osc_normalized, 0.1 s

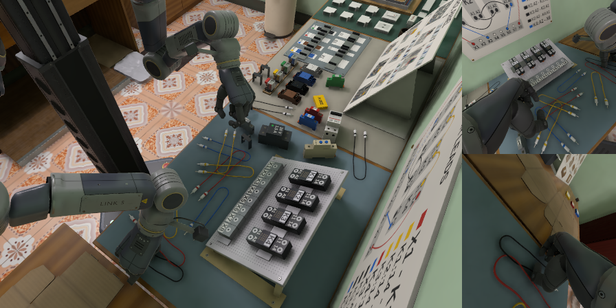R 421 -267 -3, -24 -2 -97, 10 -99 0, 6, tips 18 32 106, 18 63 107, 6 43 75, -10 41 66, -22 39 60. L 397 110 130, -9 -34 -93, -97 26 0, 9, tips 18 -30 106, 18 -64 108, 6 -43 74, -10 -40 66, -22 -39 60. Base. Camera 746 -315 734, -37 46 -80, 82 58 -5

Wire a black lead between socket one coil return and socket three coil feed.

[0.000, 0.000, 0.000, 0.000, 0.000, 0.000, 0.99, 0.000, 0.006, 0.000, 0.000, -0.007, 0.000, 0.000, 0.000, 0.000, 0.000, 0.000, 0.000, 0.000, 0.000, 0.000, 0.000, 0.000, 0.000, 0.000, 0.000, 0.000, 0.80, 0.000, 0.000, 0.000, 0.000, 0.000, 0.000, 0.000, 0.000, 0.000, 0.000, 0.000, 0.000, 0.000, 0.000, 0.000, 0.000, 0.000, 0.000]
